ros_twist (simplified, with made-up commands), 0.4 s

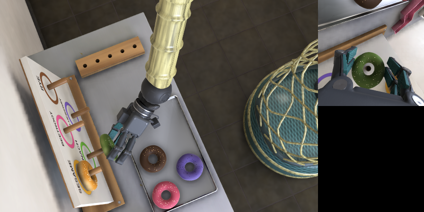R 901 -2 119, 72 45 -53, 8 71 70, 81. Camera 843 234 1428, -8 -24 -97, -95 32 0

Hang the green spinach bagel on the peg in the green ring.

twist: {linear: {x: 0.114, y: 0.013, z: -0.029}, angular: {x: -0.01, y: 0.00, z: -0.01}}
gripper: {position: 0.080}
